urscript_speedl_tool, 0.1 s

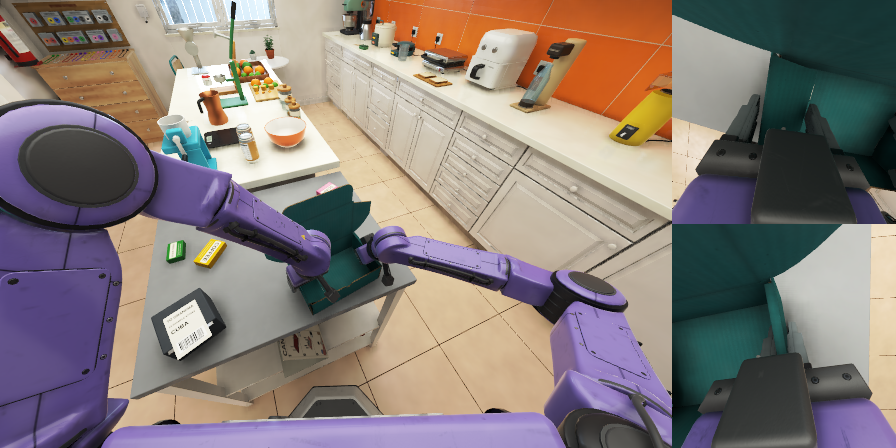R 84 612 412, -24 85 47, 87 -3 49, 14. L -87 584 299, -18 96 20, 85 5 52, 66. Base. Head -2 49. Camera 1497, 0 75 66, 100 0 0

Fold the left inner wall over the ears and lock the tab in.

speedl(in_tool([0.000, 0.000, 0.000, 0.00, 0.00, 0.00]), a=5) # right
rq_move(231) # right
speedl(in_tool([0.014, -0.015, 0.063, 0.00, 0.53, -0.03]), a=5) # left
rq_move(103) # left
set_base([0.000, 0.000, 0.00])
set_head([0.00, 0.00])
